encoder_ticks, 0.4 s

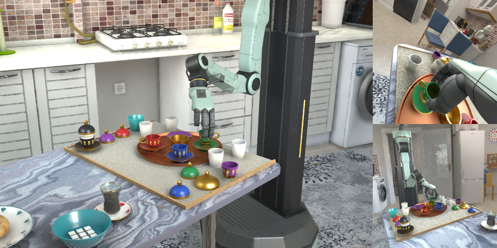R joints -13 0 119 28 -92 -43, 463 202 80, 1 1 -100, 44 90 2, 46, tips 19 23 149, 31 88 150, 9 88 150, -13 52 67. Torso joints 616. Base. Camera 1379 1518 671, -50 -80 -33, -85 53 0
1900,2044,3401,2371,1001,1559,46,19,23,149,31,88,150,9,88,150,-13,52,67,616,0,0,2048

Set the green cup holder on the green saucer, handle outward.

1901,2038,3373,2376,1026,1532,45,19,23,148,31,89,150,9,89,150,-13,52,67,616,0,0,2048
